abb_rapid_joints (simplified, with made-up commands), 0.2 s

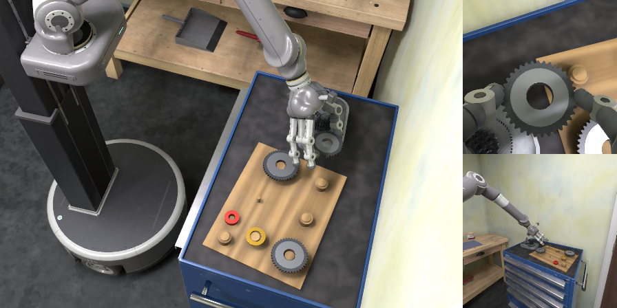R joints -29 53 -39 94 20 11 109, 801 -71 102, 54 -34 -77, -51 -86 2, 75, tips 0 -50 176, 30 96 176, 0 48 178, -30 95 176. Torso joints 924. Base. Camera 739 -867 1210, -13 52 -84, 97 25 0
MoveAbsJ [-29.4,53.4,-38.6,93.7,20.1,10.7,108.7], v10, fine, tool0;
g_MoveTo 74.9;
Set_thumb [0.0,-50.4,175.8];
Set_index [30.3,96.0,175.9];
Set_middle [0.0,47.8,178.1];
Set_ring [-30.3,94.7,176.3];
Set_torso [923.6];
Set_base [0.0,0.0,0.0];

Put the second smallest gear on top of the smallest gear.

MoveAbsJ [-40.6,57.5,-48.0,91.9,18.0,19.4,118.7], v300, fine, tool0;
g_MoveTo 59.8;
Set_thumb [0.0,-25.2,171.0];
Set_index [30.3,94.8,176.2];
Set_middle [0.0,9.7,168.1];
Set_ring [-30.3,94.0,176.6];
Set_base [-0.1,0.0,0.0];
